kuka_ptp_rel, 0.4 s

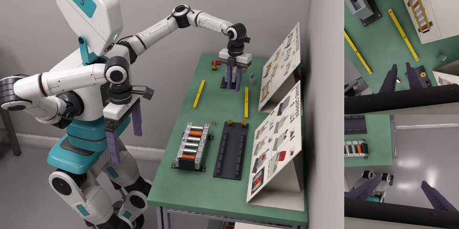R joints -11 135 33 94 -44 99 -154, 381 -337 1145, 0 0 -100, 0 -100 0, 128. L joints 123 51 -119 81 -69 91 -72, 510 356 980, 0 -1 -100, 99 -13 0, 28. Torso joints 299. Base. Camera 948 -1203 1956, -35 74 -57, 92 40 -5

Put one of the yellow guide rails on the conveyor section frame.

R: PTP_REL {A1 -0.03, A2 0.10, A3 0.05, A4 -0.14, A5 0.06, A6 0.08, A7 -0.03}
L: PTP_REL {A1 -3.69, A2 -1.77, A3 -3.87, A4 -17.04, A5 1.03, A6 -1.40, A7 3.34}
